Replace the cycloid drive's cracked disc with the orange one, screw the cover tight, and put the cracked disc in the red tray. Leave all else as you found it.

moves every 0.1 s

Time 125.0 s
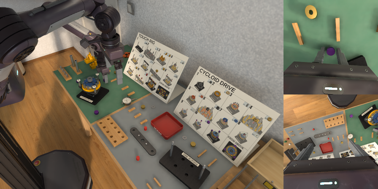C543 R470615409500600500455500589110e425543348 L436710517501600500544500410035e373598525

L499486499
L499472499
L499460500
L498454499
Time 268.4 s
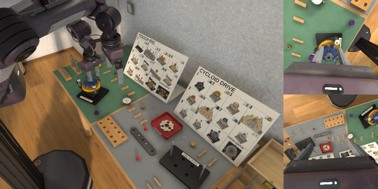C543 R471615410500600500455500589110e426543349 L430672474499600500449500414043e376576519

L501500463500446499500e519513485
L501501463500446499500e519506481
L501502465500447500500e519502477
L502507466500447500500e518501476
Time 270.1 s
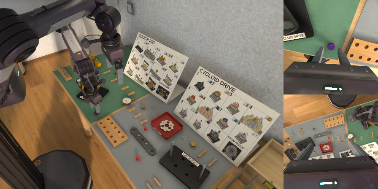C543 R471615409500600500455500589110e426543349 L432703444500600500572500430043e395597496

L499499501
hold
L499499501
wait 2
L500506501
L501513501
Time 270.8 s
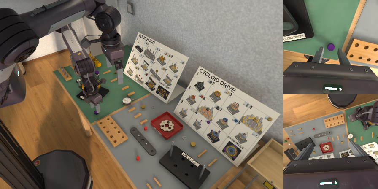C543 R470615409500600500455500589110e426543349 L432704444500600500572500430043e395597496

L500516500
L498515500499500500500
L498508500
hold
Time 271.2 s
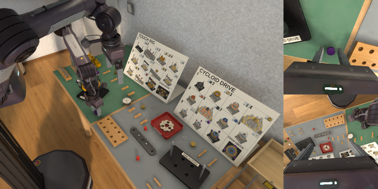C543 R471615409500600500455500589110e426543349 L433710444500600500572500430043e395601495

hold
L499499500500500500460
L499500500500500500460
L499500501500500500460
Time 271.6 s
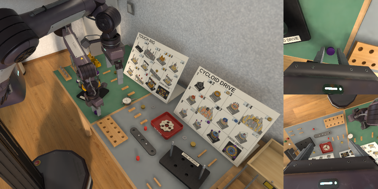C543 R471615409500600500455500589110e426543349 L433710444500600500572500430031e395601495

L498499501500500500462
hold
L499499500
hold
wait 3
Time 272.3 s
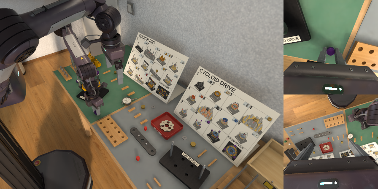C543 R471615409500600500455500589110e426543349 L433710444499600500572500430024e395601495

hold
L498485501
L499470501
L499457500
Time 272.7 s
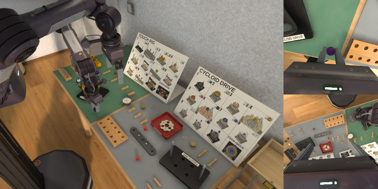C543 R471615409500600500455500589110e426543349 L433701444500600500572500430024e395598497

L498450501e496469506
L497448506
L497452511500499500500
L497463514500493500500e490476511
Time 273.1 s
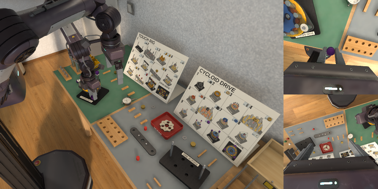C543 R470615409500600500455500589110e426543349 L432680447500600500573499432024e391584502

L497475516500484500500e491480508
L497484515500468500500e492489509
L496489514500454501500e493492508
L496491514500447501500e493491507
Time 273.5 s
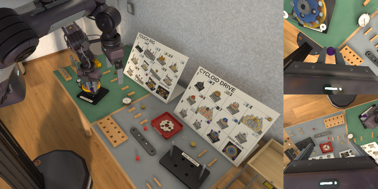C543 R471615409500600500455500589110e426543349 L431673454500600500598500480024e387578506

L496493515500446500500e492494509
L496494516500446500500e492496509
L497495516500445500500e493497508
L497496516500445500500e493500509
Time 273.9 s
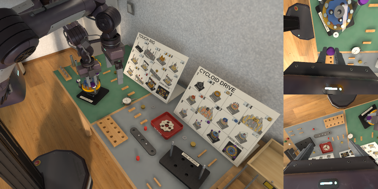C543 R470615409500600500455500589110e426543349 L430671460500600500586500551024e383575511

L496498516500446500500e493499509
L496498516500446500500e493502510
L496499516500447500500e493499508
L496503516500452500500e494501507
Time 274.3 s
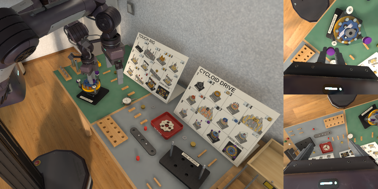C543 R471615409500600500455500589110e426543349 L429670467500600500513500599024e380575515

L497506514500460500500e496507507
L497512508500477500500
L498515503500493500500
L499510500500499500500
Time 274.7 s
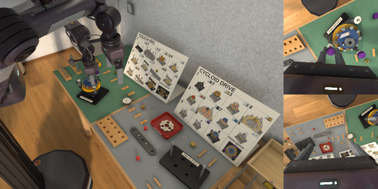C543 R470615410500600500455500589110e426543349 L429676470500600500484500599024e379578517

hold
hold
hold
L498503499
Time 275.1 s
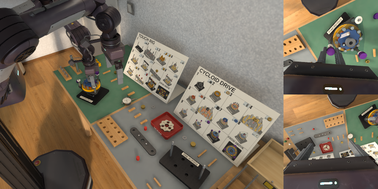C543 R470615409500600500455500589110e426543349 L429676470500600500484500599024e379579517

L497507499500500499500
L498507499
L499506500
hold
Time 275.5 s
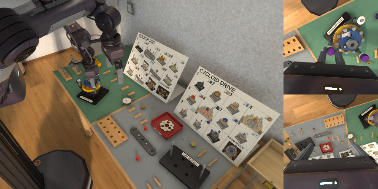C543 R470615410500600500455500589110e426543349 L428679470500600500483500599024e379580517

hold
hold
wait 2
L499500500500525500500
L499500500500550500500e502488493
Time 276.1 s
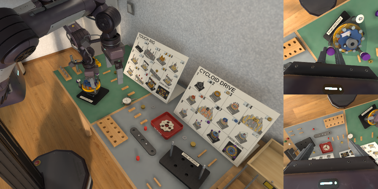C543 R470615410500600500455500589110e426543349 L428679470500600500499500600024e379580517

L499500500500558500500
L499500499500558500500e503486491
L499500499500558500500
L499500499500559500500e503486489
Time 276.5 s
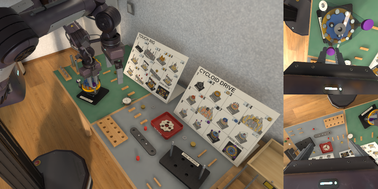C543 R470614410500600500455500589110e426543349 L429679470500600500576500565024e380573514

L499500499501559500500
L499500499500558500500e503486487
L499500499500559500500e502490491
L499500499500559500500e502496494
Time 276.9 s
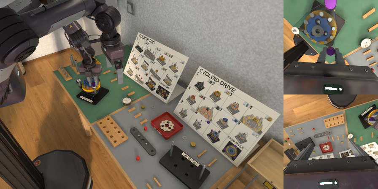C543 R470615410500600500455500589110e426543349 L429679470500600500598500481024e380567509

L499500498500559500500e502500498
L498500498500559500500
L498500498500559500500e502501498
L498500498500559500500e501506503
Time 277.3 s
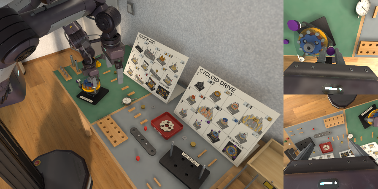C543 R471615410500600500455500589110e426543349 L429680470500600500546500411024e381566508

L498500499500558500500
L498500499500558500500e502501499
L498500499500559500500e501505502
L498500499500559500500e501502500
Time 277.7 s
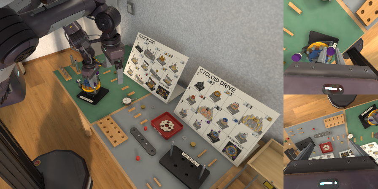C543 R471615409500600500455500589110e426543348 L429680470500600500459500409024e381566509

L498500499500558500500e501502500
L498500499500558500500
L498500499500559500500e501500499
L498500500500559500500e501505503
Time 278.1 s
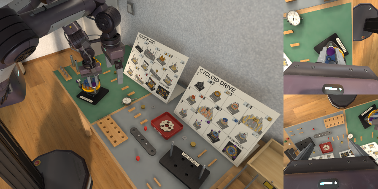C543 R470615409500600500455500589110e426543349 L429680470500600500403500475024e381565508

L498500500500558500500e501502500
L498500500500554500514
L498500500500534500507
L498500500500512500500
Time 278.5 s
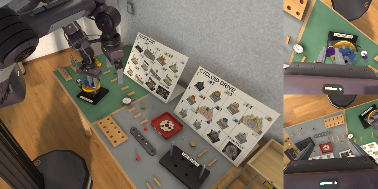C543 R470615409500600500455500589110e426543349 L429680470500600500411500546024e381564507

hold
hold
hold
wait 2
L499499500500475500500
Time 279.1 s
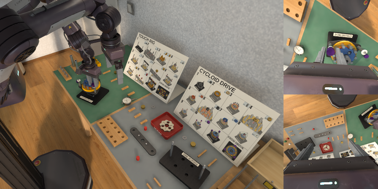C543 R470615409500600500455500589110e426543349 L428680470500600500412500547031e381564507

L500499500500450500500
L499500500500442499500
L499500501500442499500
L499499501500442500500
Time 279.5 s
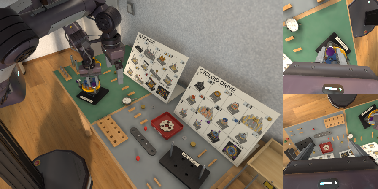C543 R471615409500600500455500589110e426543349 L429680470500600500405500468031e380571512

L499499500500441500500e501514507
L499500500500441500500
L499500500500442500500
L499499500500441499500
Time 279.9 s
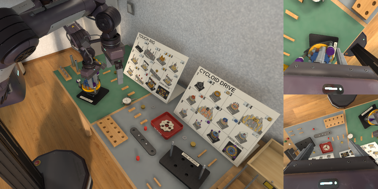C543 R470615409500600500455500589110e426543349 L429680470500600500465500406031e380577515

L499499501500441499500
L499500501500442500500e500513504
L498500500500442500500e501508501
L498499500500441500500e500503501
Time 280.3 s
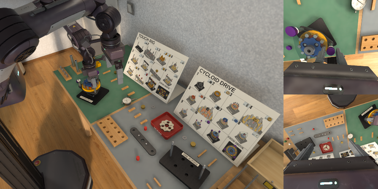C543 R470615410500600500455500589110e426543349 L429680470500600500542500409031e380583518

L498499500500441500500e500500500
L499499500500441500500e500498500
L499500500500442500500
L498500500500442500500e501500499
